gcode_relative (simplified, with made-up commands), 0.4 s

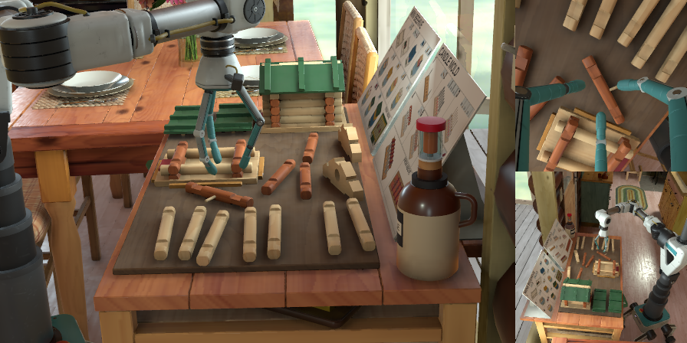R 378 -441 90, 0 1 -100, -88 47 0, 52, tips 0 -32 199, 28 17 199, -29 16 199. Base. Camera -117 -1828 620, 35 87 -35, 92 -39 -4

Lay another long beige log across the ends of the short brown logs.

G91 G1 X-46.2 Y-83.7 Z-3.8 A-0.3 B-0.1 C-1.4 S52.2
